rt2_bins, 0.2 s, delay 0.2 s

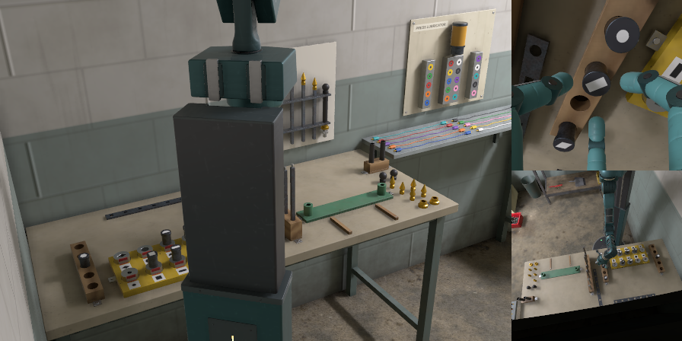R 475 183 103, 0 0 -100, -59 80 0, 54, tips 0 -35 153, 30 17 153, -31 18 153. Base. Camera -1087 -334 990, 87 25 -42, 26 -96 -3

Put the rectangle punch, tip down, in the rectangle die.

0 128 128 115 128 128 128 184 128 130 128 127 127 128 129 127 128 128 128 128
